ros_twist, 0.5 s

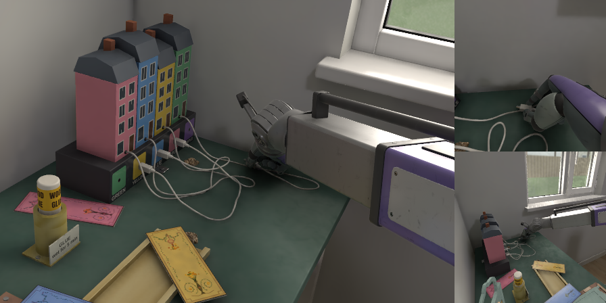R 661 -530 17, 56 -14 -82, -33 -94 -6, 0, tips 14 39 121, 17 60 122, 6 33 80, -8 29 71, -17 31 63. Base. Camera 268 383 551, 40 -79 -46, -86 -50 11

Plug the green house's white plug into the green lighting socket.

twist: {linear: {x: 0.028, y: 0.131, z: 0.081}, angular: {x: -0.01, y: -0.01, z: 0.29}}
gripper: {position: 0.000}
thumb: {thumb_x: -0.003, thumb_y: -0.022, thumb_z: 0.011}
index: {index_x: -0.005, index_y: 0.024, index_z: 0.009}
middle: {middle_x: 0.000, middle_y: -0.003, middle_z: -0.010}
ring: {ring_x: 0.001, ring_y: -0.001, ring_z: -0.010}
little: {little_x: -0.001, little_y: -0.001, little_z: -0.007}
cmd_vel: {linear: {x: 0.000, y: 0.000}, angular: {z: 0.000}}
